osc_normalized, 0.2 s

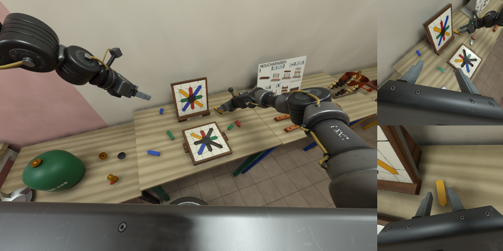R 758 -215 851, 50 39 -77, 61 -79 0, 39. L 535 202 1155, 47 -43 -77, -67 -74 0, 80. Base. Head 1 53. Camera 124 1 1486, 60 1 -80, 2 -100 0

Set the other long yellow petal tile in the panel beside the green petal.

[0.025, 0.000, -0.024, 0.000, -0.012, -0.028, 0.30, 0.000, 0.000, 0.000, 0.000, 0.000, 0.000, -0.45, 0.000, 0.000, 0.000, 0.000, 0.000]
